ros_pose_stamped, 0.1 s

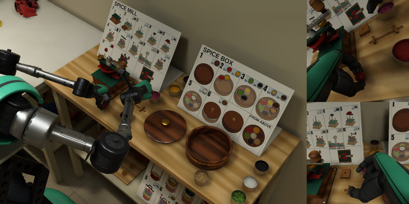R 551 -173 127, 17 66 -73, 97 -25 0, 24, tips 16 20 124, 15 74 125, 6 43 74, -10 40 66, -21 39 59. L 456 -65 29, 0 1 -100, -97 -24 0, 18, tips 15 -31 124, 24 -63 125, 7 -64 125, -10 -40 60, -21 -40 54. Base. Camera -247 -970 1231, 52 45 -72, 66 -75 0
right_pose: {position: {x: 0.5515, y: -0.1726, z: 0.1265}, orientation: {x: -0.737, y: -0.569, z: -0.288, w: 0.225}}
right_gripper: {position: 0.0239}
right_thumb: {thumb_x: 0.0156, thumb_y: 0.0199, thumb_z: 0.1240}
right_index: {index_x: 0.0154, index_y: 0.0743, index_z: 0.1252}
right_middle: {middle_x: 0.0064, middle_y: 0.0434, middle_z: 0.0739}
right_ring: {ring_x: -0.0100, ring_y: 0.0402, ring_z: 0.0661}
right_little: {little_x: -0.0210, little_y: 0.0387, little_z: 0.0594}
left_pose: {position: {x: 0.4560, y: -0.0651, z: 0.0286}, orientation: {x: -0.787, y: 0.616, z: 0.001, w: 0.003}}
left_gripper: {position: 0.0176}
left_thumb: {thumb_x: 0.0151, thumb_y: -0.0310, thumb_z: 0.1239}
left_index: {index_x: 0.0237, index_y: -0.0631, index_z: 0.1254}
left_middle: {middle_x: 0.0067, middle_y: -0.0641, middle_z: 0.1246}
left_ring: {ring_x: -0.0097, ring_y: -0.0403, ring_z: 0.0598}
left_little: {little_x: -0.0212, little_y: -0.0400, little_z: 0.0542}
base: {forward: 0.0000, left: 0.0000, turn_left: 0.000}

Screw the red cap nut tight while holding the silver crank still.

right_pose: {position: {x: 0.5516, y: -0.1724, z: 0.1265}, orientation: {x: -0.737, y: -0.569, z: -0.288, w: 0.225}}
right_gripper: {position: 0.0241}
right_middle: {middle_x: 0.0064, middle_y: 0.0433, middle_z: 0.0737}
right_ring: {ring_x: -0.0100, ring_y: 0.0399, ring_z: 0.0659}
right_little: {little_x: -0.0207, little_y: 0.0387, little_z: 0.0594}
left_pose: {position: {x: 0.4562, y: -0.0652, z: 0.0382}, orientation: {x: -0.787, y: 0.616, z: 0.001, w: 0.003}}
left_gripper: {position: 0.0027}
left_thumb: {thumb_x: 0.0159, thumb_y: -0.0395, thumb_z: 0.1218}
left_index: {index_x: 0.0228, index_y: -0.0578, index_z: 0.1240}
left_middle: {middle_x: 0.0065, middle_y: -0.0597, middle_z: 0.1231}
left_ring: {ring_x: -0.0097, ring_y: -0.0413, ring_z: 0.0568}
left_little: {little_x: -0.0212, little_y: -0.0410, little_z: 0.0522}
